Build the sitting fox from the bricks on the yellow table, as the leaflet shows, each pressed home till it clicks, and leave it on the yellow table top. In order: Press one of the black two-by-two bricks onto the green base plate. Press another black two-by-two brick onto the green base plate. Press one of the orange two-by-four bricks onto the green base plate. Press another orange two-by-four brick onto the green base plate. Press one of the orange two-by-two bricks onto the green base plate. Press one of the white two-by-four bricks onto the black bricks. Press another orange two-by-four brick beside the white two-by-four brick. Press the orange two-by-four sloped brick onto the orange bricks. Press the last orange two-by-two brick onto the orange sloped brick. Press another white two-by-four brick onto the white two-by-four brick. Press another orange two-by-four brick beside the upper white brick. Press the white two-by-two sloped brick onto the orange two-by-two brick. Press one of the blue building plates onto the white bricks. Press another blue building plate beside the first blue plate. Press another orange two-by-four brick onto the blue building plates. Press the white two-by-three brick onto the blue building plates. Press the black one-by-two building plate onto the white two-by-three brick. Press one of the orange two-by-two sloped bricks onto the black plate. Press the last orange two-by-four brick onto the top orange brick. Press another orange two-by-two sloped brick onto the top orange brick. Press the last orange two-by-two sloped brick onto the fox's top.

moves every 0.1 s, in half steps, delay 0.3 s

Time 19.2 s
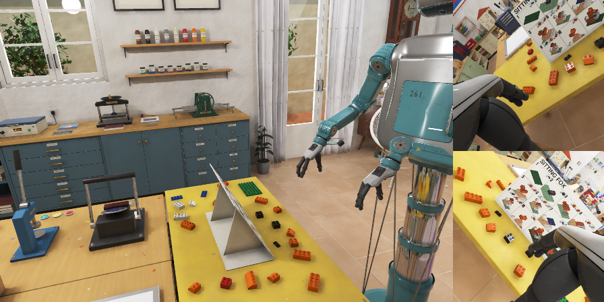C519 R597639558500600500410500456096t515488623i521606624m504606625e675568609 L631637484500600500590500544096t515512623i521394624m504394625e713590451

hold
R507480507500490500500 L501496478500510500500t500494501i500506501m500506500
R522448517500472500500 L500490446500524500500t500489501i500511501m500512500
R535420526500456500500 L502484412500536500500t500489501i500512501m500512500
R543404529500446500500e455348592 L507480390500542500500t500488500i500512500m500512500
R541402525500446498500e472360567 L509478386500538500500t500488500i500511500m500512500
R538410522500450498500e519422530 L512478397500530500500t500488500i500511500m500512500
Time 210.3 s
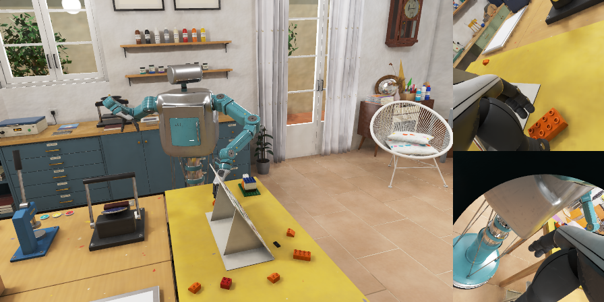C519 R331618720500600500599500488096t515488623i521606624m504606625e323603779 L485677581500600500536500593043t515482624i521425625m504424625e535602656

Lt500499500
L502514501
L503540499497500501500
L503548499t500495500i500505500m500505500
L502528501t500495500
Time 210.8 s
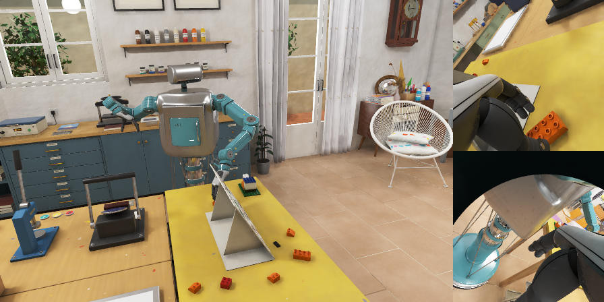C519 R331618720500600500599500488096t515488623i521606624m504606625e323603779 L485678581500600500536500593045t515483625i521423626m504423625e535603656

Lt500495500i500505500m500505500
Lt500495500i500505500m500505500
L500500500t500496500i500505500m500505500
Lt500495500i500506500m500505500
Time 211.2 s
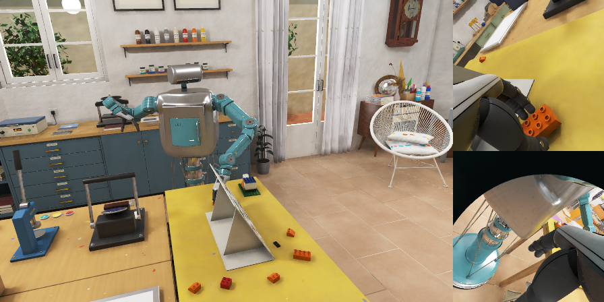C519 R331618720500600500599500488096t515488623i521606624m504606625e323603779 L485685581500600499536501593036t515479625i521427626m504428625e533606656

Lt499500500i500503500m500505500
Lt500495499i500503499m500501499
Lt501488497i500506498m500502498
Lt501483495i500508497m500503498
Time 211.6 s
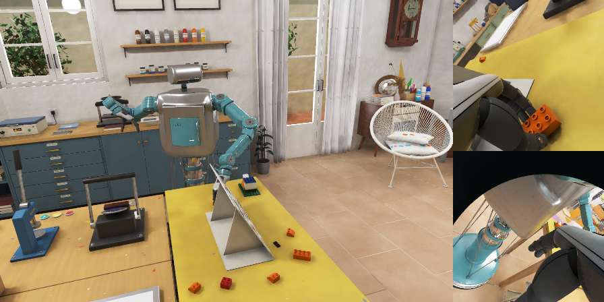C519 R331618721500600500599500488096t515488623i521606624m504606625e323603779 L485685581500600499536501593029t515476625i521432626m504433626e533606656

L505486503500498500500
L511460509500494500500i500510498m500506499
L530442527500488500500t501486497
L557444556500480500500m500506498
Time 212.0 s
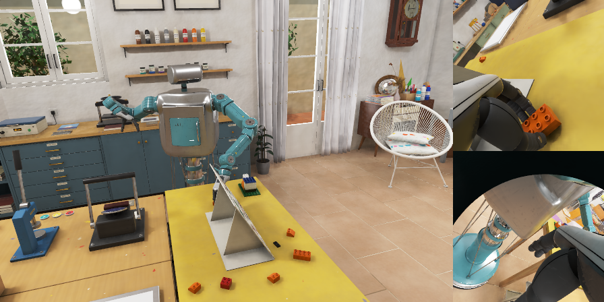C519 R331618720500600500599500488096t515488623i521606624m504606625e323603779 L486684581500600499535501594027t515474624i521432625m504432625e534606657

L578452574502472501500
L586454581502468501500e577456576
L587456582502466501500e569450578
L586460584501466498500e561446580
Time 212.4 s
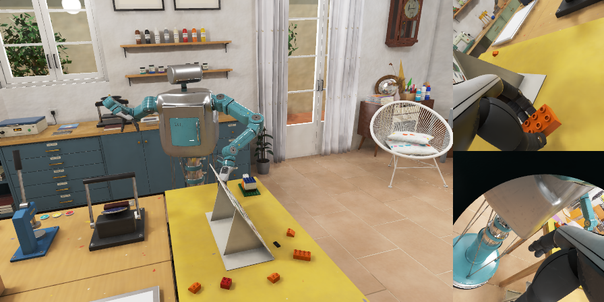C519 R331618720500600500599500488096t515488623i521606624m504606625e323603779 L496672591500600499522501598027t515475624i522433626m504433625e547600667

L588470585503466499500
L589482586502466501500
L579496577502472501500
L559508557501478498500
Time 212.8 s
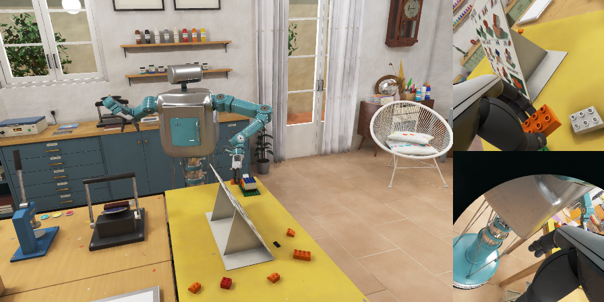C519 R331618721500600499599500488096t515488623i521606624m504606625e323603779 L514664608500600499498501600027t515475624i522433626m504433625e560589683

L534512532503486499500
L515508514
hold
hold
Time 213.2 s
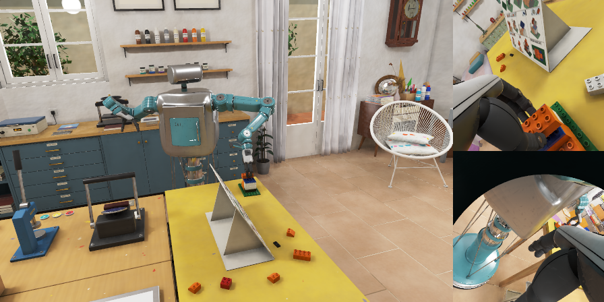C519 R331618721500600499599500488096t515488623i521606624m504606625e323603779 L527665621500600500481500598027t515475624i522433626m504433625e564582694

hold
L498504499497502501500
L497506498
L498508499497502501500
L501506498
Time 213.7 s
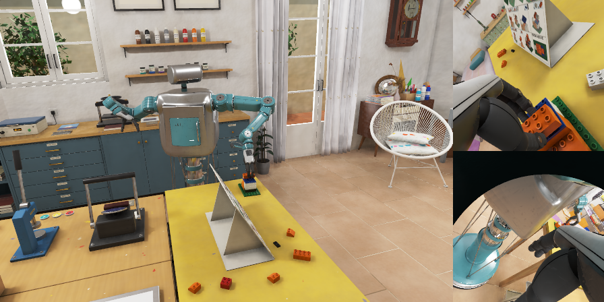C519 R331618720500600500599500488096t515488623i521606624m504606625e323603779 L527665621500600500481500598027t515475624i522433626m504433625e565582695

L503506499
L500506500
hold
hold
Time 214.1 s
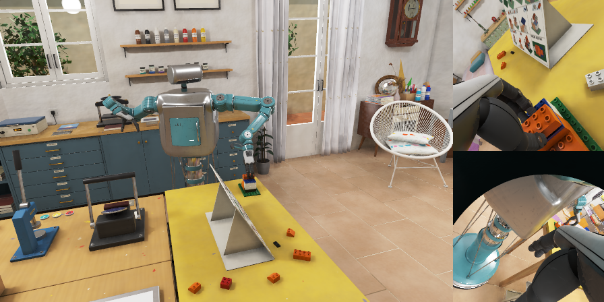C519 R331618721500600500599500488096t515488623i521606624m504606625e323603779 L527666621499600498482501598027t515475624i522433626m504433625e565582695

L500502500
L499498497
L501498498t502485496i499509497
hold
L501502503
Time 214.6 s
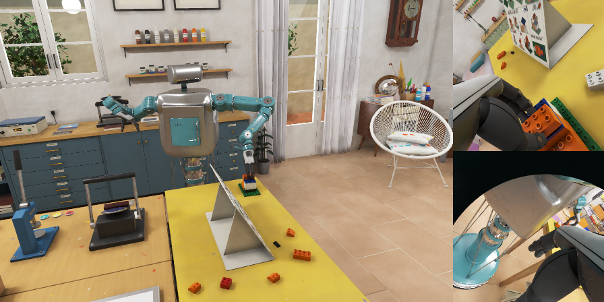C519 R331618721500600500599500488096t515488623i521606624m504606625e323603779 L527666621499600499482501598027t515475624i522433626m504433625e565582695

hold
L500504500
L500506500
L500506500
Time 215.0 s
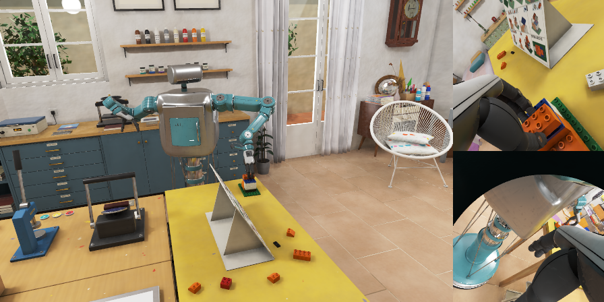C519 R331618721500600499599500488096t515488623i521606624m504606625e323603779 L527666621499600498482501598026t516475624i521433625m504433625e565582695

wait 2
L500502500
L498498499
L500498500500502500500
L502498501500504500500
L503502502500504500500
